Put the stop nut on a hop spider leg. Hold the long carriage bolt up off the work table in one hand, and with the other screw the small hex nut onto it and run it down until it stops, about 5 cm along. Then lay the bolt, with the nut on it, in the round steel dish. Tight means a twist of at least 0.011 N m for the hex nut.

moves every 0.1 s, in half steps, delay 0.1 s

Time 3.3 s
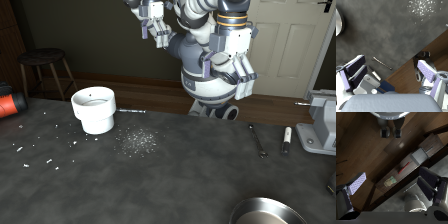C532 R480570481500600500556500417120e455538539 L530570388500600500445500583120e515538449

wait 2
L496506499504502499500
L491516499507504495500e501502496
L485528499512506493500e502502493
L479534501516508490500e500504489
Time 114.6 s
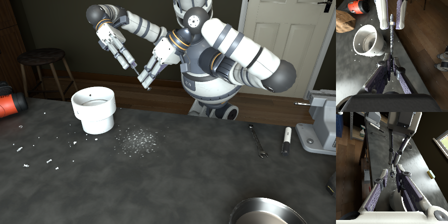C532 R463573438557550434477433429021e435560541 L478582422438578507555537575005e570570403

R497500499428436584500e486536490
R499500498428438584500
R499502498426436584500
R500500500426436584500
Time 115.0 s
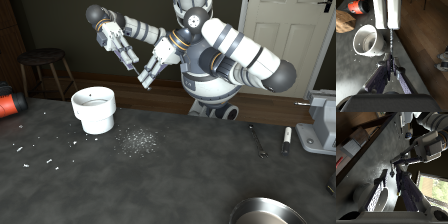C532 R463573438556550434547415476021e433566540 L478582422438578507555537575005e570570403

R500500500428436584500e491534488
R500500500428438584500
R499500498428436584500
R501498497428436584500
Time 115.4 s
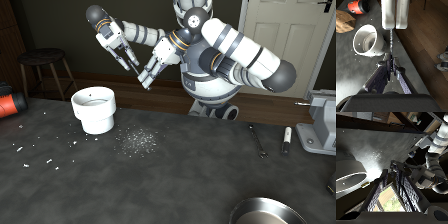C532 R463573438556550434582461541021e431572537 L478582422438578507555536575005e570570403

R502498499428436584500
R500498500428438582500e498528488
R500500500428436584500
R502500499428436584500
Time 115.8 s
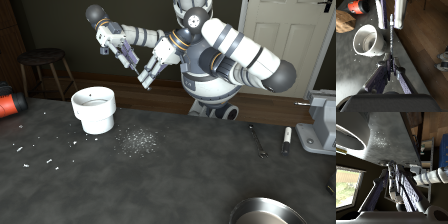C532 R463573437557549434557535575021e431577535 L478582422438578507555537575005e570570403

R502500499428436584500e502522487
R501500502428438584500
R500500500426438584500
R502500499428436584480e503522486
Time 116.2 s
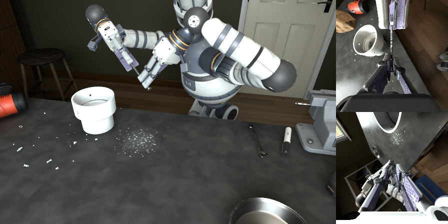C532 R463573438556550434489584554021e431580533 L478582422438578507555537575005e571570403

R502500499428436584500
R500502500437444572500
R500502500483486519500
R500500500534530460500e499494503
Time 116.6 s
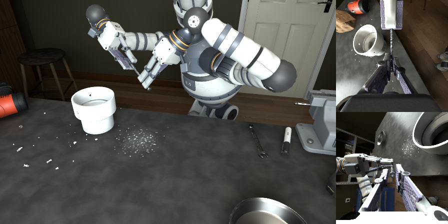C532 R463573438557550435435576500009e431583531 L478582422438578507555536575005e570570403

R500498500564556425500
R499500498572564416500
R500498500574564416500e498480513
R498500501574564416500
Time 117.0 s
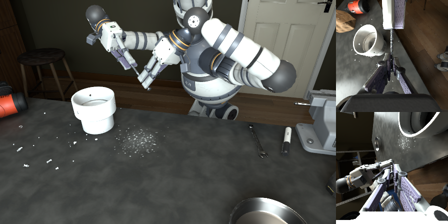C532 R463573437557550434477586545008e431581532 L478582422438578507555536575005e570570403

R498500501572562416500
R500502500572564416500e499482509
R500500500572564418500
R500500500574564416500
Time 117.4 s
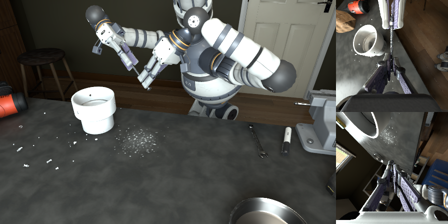C532 R463573437557549434555537575008e431576535 L478582422438578507555536575005e570570403

R500502500572562416500
R500502500574564416500e504474511
R500500500572562416500
R500500500574562416500
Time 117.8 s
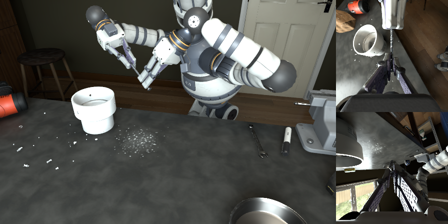C532 R463573437557550434582462542008e431571538 L478582422438578507555536575005e570570403

R501500502572562416500e506472511
R501500502574564418500
R501500502572564418500e507474508
R500500500574564416500
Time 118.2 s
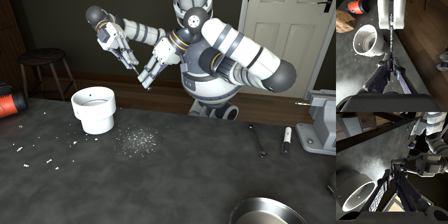C532 R463573438557550434549416478008e433565540 L478582422438578507555536575005e570570403

R500500500572562416500
R500500500572564416500
R503498501572564418500
R503498501572564418500e516468503
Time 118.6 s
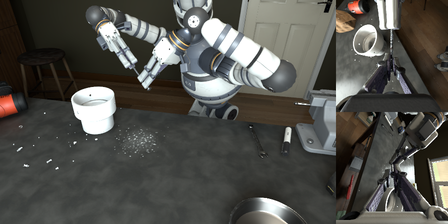C532 R463573438557549434479431430008e436559542 L478582422438578507555536575005e570570403

R502500499572562418500
R500500500574564416500
R500498500572564416500
R500498500572564416512
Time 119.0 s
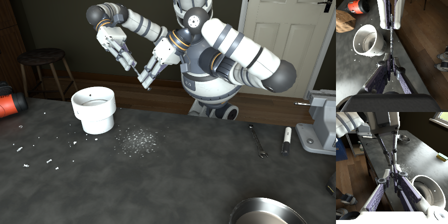C532 R464573437557550435430489430008e438554542 L478582422438578507555536575005e570570403

R500500500572564418500e522472501
R499500498569560421500
R500500500545538449500
R500498500520516478500
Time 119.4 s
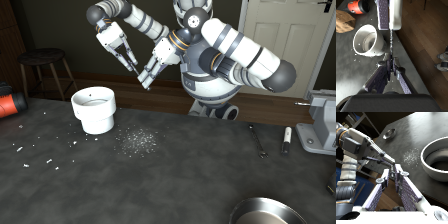C532 R464573437557549434425563483020e443548542 L478582422438578507555536575005e570570403

hold
hold
hold
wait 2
R500500500472476534500
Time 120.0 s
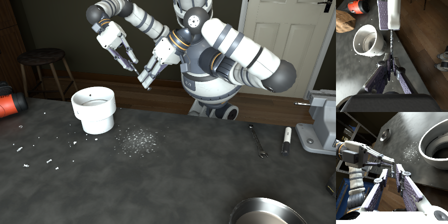C532 R464573437557550435427567488020e443548542 L478582422438578507555537575005e570570403

R500502500444450567500
R500502500428438584500
R498500501428438582500e474534503
R501500502426436584500
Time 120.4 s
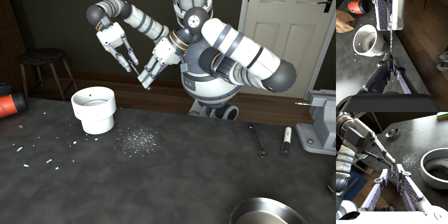C532 R464573437556550434419520445020e440552542 L478582422438578507555537575005e570570403

R500502500428436584500
R500502500428436584500
R498502501428436584500e480536492
R498500501426436584500
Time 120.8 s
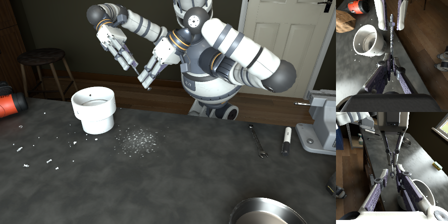C532 R464573438556550434460447425020e436559541 L478582422438578507555537575005e570570403

R497500499428436584500
R500500500428436584500
R500500500428436584500e488534490
R500500500428436584500
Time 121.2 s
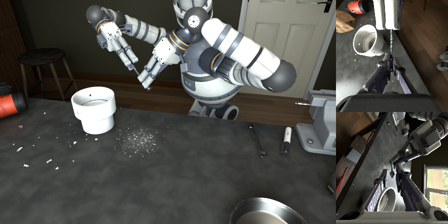C532 R463573438557550434531413461020e433565540 L478582422438578507555537575005e570570403

R499500498426436584500
R501500497426436584500
R501500497428436582500e494532489
R500500500428436584500
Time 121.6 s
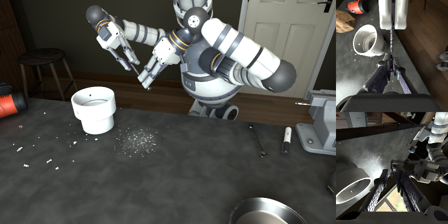C532 R463573437557550434579444526020e431571538 L478582422438578507555537575005e570570403

R499500498428438584500
R500498500428438584500e497526486 Le502500499
R502498499428436584500
R500500500428436584500
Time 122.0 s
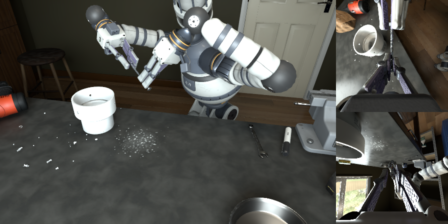C532 R463573437557550434573507568020e431575536 L478582422438578507555537575005e570570403

R500500500428436584500
R502500499428438582500e500522487
R502500499426436584500
R502500499428436584500
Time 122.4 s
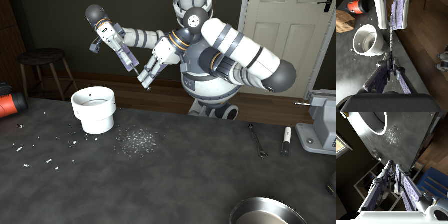C532 R463573437557550434507576564020e431580533 L478582422438578507555536575005e570570403

R501500502428436584480e502520489
R501500502426436584500
R500502500437446572500
R502500499483486519500e502506493
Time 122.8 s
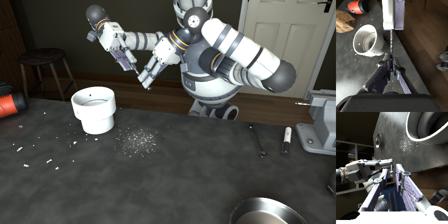C532 R464573437557550434441580509020e431583531 L478582422438578507555536575005e570570403

R500500500536532459500
R500500500564556425500
R497500499572562416500
R499500498574564416500e500484506
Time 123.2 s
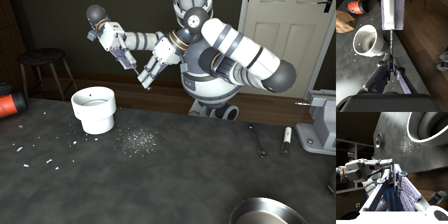C532 R464573437557550435468587538009e431581532 L478582422438578507555537575005e570570403

R500500500572564416500
R500500500572564416500
R498500501572564416500
R498500501574564416500e500480511
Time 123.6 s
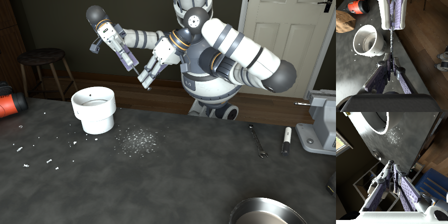C532 R463573437557549434539554574009e431577534 L478582422438578507555537575005e570570403

R500500500574564416500
R500502500574562416500
R500498500574564416500
R501500502572564418500e503474509
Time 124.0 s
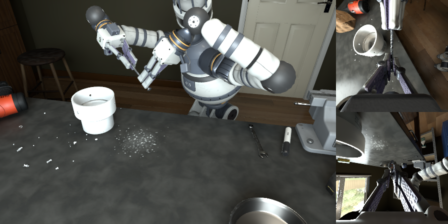C532 R463573437557549434581480555009e431572537 L478582422438578507555536575005e570571403

R501500502572562418500
R500502500572562416500 L500500500499500498500
R500502500572564416500
R501500502574564416500
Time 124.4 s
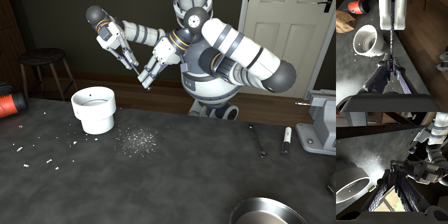C532 R463574437557549434562422495009e432567539 L478582422439579507555536575005e570570403

R501498502572562418500e510472509
R500500500574564416500
R500500500574564416500
R503500501574564416500
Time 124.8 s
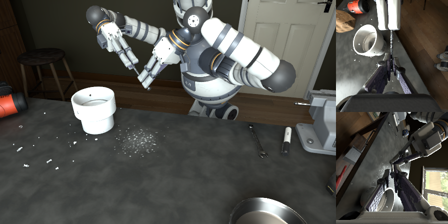C532 R464574437557549434498421439009e434561541 L478582422439579507555536575005e570570403

R503498501574564418500e517466506
R502498499574564418500
R500500500572564418500
R500500500572564416500
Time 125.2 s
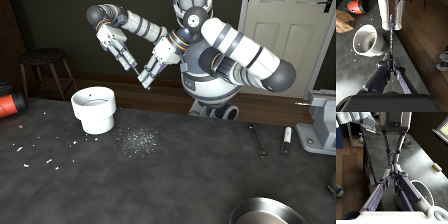C532 R464573437557550435435479427009e438554542 L478582422439579507555536575005e570570403

R500498500572564416511e520472501
R499498498572564418500
R499498498570560423500
R500498500544538450500
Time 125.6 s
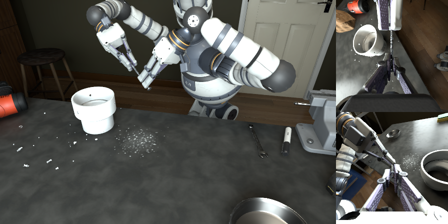C532 R464573437557550434420552470009e443549541 L478582422439579507555536575005e570570403

R500500500518516479500
hold
hold
hold
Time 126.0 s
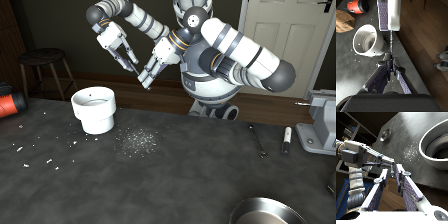C532 R464573437557550434427567487021e443548541 L478582422439579507555536575005e570570403

hold
hold
R500500500472476534500e486514503
R501500502445452565500
R499500503430440581500
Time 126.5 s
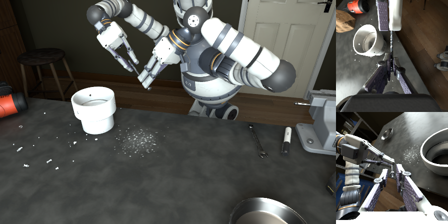C532 R464573437557550434420554472021e443549541 L478582422439579507555536575005e570570403

R498502501428436584500
R500502500426436584500
R500502500428436584500e478536497
R500500500426436584500
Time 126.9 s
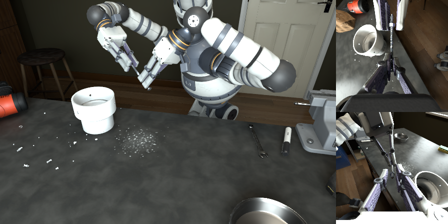C532 R464573437556550434439472426021e437556542 L478582422439579507555536575005e570570403

R500500500428436584500
R500500500428436584500
R498502501428436584500e485536493
R497502499428436582500
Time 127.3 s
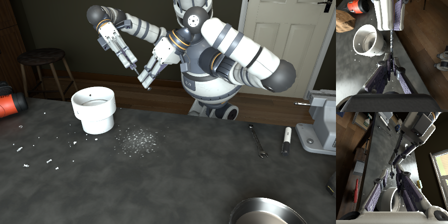C532 R464573437557550434504419442021e434562541 L478582422439579507555536575005e570570403

R497500499428436584500
R499500498428438584500 L500500500
R502500499428438582500e491530488
R502500499426436584500
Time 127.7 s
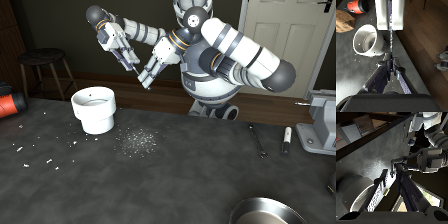C532 R463574437557550434566425501021e432568539 L478582422439579507555536575005e570570403

R499500498428436584500
R500498500426436584500e496528484 Le502500499
R500498500428436584500
R500500500428438584500
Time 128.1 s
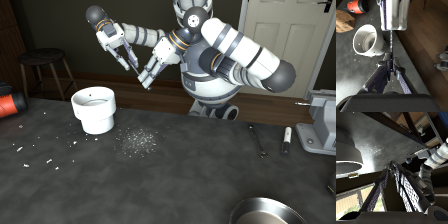C532 R463573437557550435579488560021e431574536 L478582422439579507555536575005e570570403

R501502497428436584500
R502500499428436584500e500526483
R500498500426436584500
R500498500426436584500
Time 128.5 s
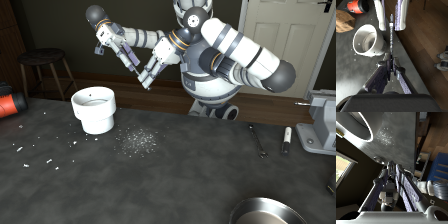C532 R463573437557550435541551575021e431577534 L478582422439579507555536575005e570570403

R502498499428436584500
R502500499428436584500e502518489
R500502500426436584480
R501502502426436584500e502520487
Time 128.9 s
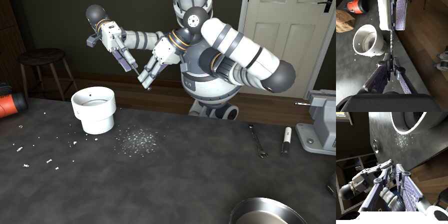C532 R463573437557550435462586534021e431582531 L478582422439579507555536575005e570570403

R503500501437446572500
R502500499483486519500
R499500498534530460500e499494504
R497500499564556425500
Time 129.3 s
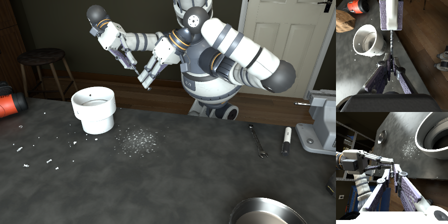C532 R464573437557550435445582516010e431583530 L478582422439579507555536575005e570570403

R498500501572564416500
R498500501574564416500e498484511
R500500500574564416500
R499500498572564416500
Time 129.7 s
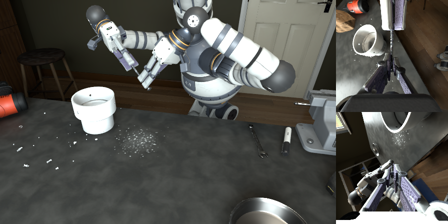C532 R464573437557550435514573567009e431580533 L478582422439579507555536575005e570570403

R500498500572564416500e500478511
R500500500572564416500
R500502500574562416500
R498502501574562416500e502480510
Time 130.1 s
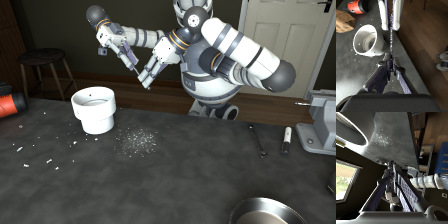C532 R464573437557549434572509569008e431575535 L478582422439579507555536575005e570570403

R500500500572562418500
R501500502574564418500
R501500502574564416500e503478514
R501500502574564416500
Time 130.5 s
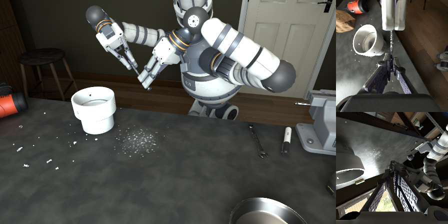C532 R464574437557550435577439520008e432570538 L478582422439579507555536575005e570570403

R500500500572564416500
R500500500572564416500
R501500502574564416500e509472512
R501500502572564416500
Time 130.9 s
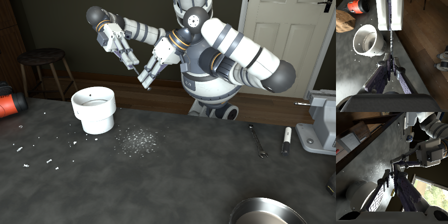C532 R464574437557549434533413464008e433566539 L478582422439579507555536575005e570570403

R501498502574564416500
R500498500574564416500
R502498499572564418500e515470505
R502500499572564416500
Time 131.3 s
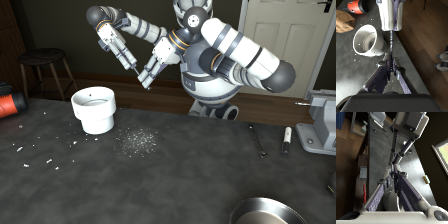C532 R464574437557550434455452425008e436558541 L478582422439579507555536575005e570570403

R500498500572564416500
R500500500574564416500
R500498500574564418512
R500498500572564418500
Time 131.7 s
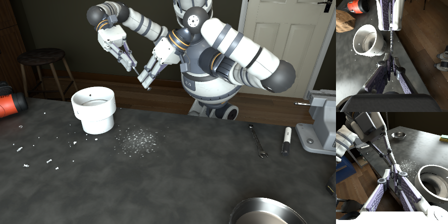C532 R464574437557550434418526449008e440552542 L478582422439579507555536575005e570570403

R500498500567560422500e521474499
R499500498545540449500
R500500500520516478500
R500500500
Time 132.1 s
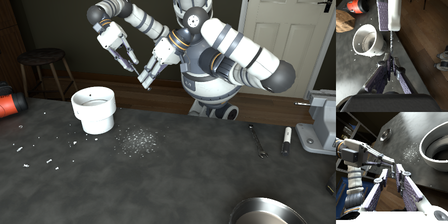C532 R464573437557550434427567488020e443548541 L478582422439579507555536575005e570570403

hold
hold
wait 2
R500500500472476534500
R500500500443450566500
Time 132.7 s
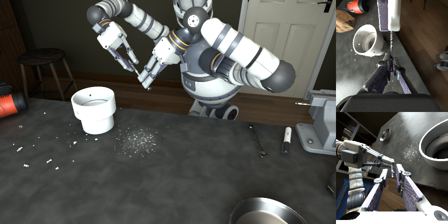C532 R464573437557550434423560479020e442549542 L478582422439579507555536575005e570570403

R498502501430438583500
R498502501428438584500e475532503
R500500500428438584500
R500500500426436584500
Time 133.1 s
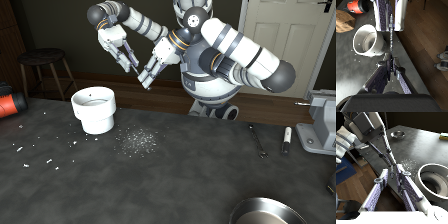C532 R464573437556550434428491432020e438555542 L478582422439579507555536575005e570570403

R500502500428436584500
R500502500428436584500e481538494
R500502500428436584500
R498500501428436584500
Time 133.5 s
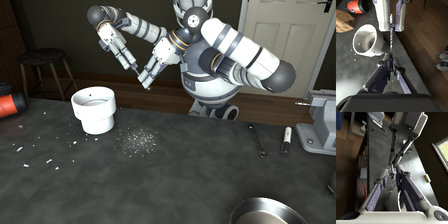C532 R464574437556550434477433430020e435559541 L478582422439579507555536575005e570570403

R498500501428436584500
R500500500428436584500e488534491
R499500498428436584500
R499500498428436584500
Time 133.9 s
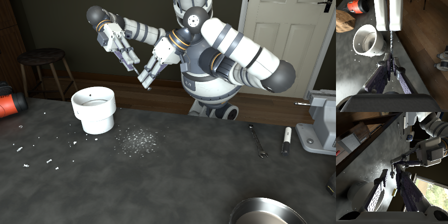C532 R464573437557550434554418485020e432567539 L478582422439579507555536575005e570570403

R499502498428436584500
R500500500428436582500e495528485
R500498500428438582500
R500498500426438584500e497528486 Le498500501
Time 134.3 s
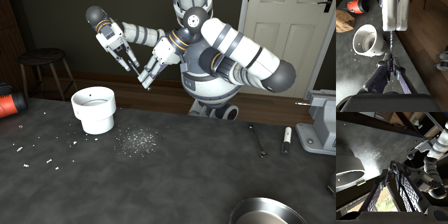C532 R463574437557550435582459541020e431571537 L478582422439579507555536575005e570570403

R502498499427436586500
R502500499428436584500
R501498497428436584500
R500500500428436584500e502524487
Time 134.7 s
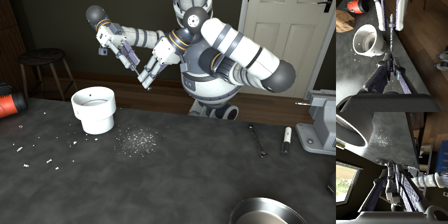C532 R464573437557550435549543576020e431577534 L478582422439579507555536575005e570570403

R500500500426436584500
R502500499428438582500
R502502499428438584500e500518489
R502500499428436584480
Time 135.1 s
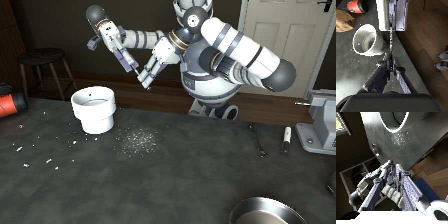C532 R464573437557550434479586547020e431581531 L478582422439579507555536575005e570570403

R501500502428436584500e502520489
R501498502437444572500
R500500500483486519500
R499502498536532459500e499494504
